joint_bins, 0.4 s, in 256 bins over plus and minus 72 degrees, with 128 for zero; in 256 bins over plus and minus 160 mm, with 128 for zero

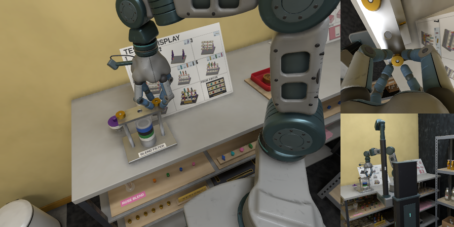R joints 31 -84 7 95 1 77 107, 420 198 184, 1 0 -100, 57 -82 0, 32, tips 0 -26 156, 26 0 157, 0 25 156, -26 0 157. Torso joints 573. Base. Camera -35 208 553, 72 -7 -69, -20 -97 -11

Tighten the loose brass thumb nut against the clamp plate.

126 129 128 128 129 129 44 59 128 127 128 128 128 128 128 129 129 128 128 128 128 128 128 128
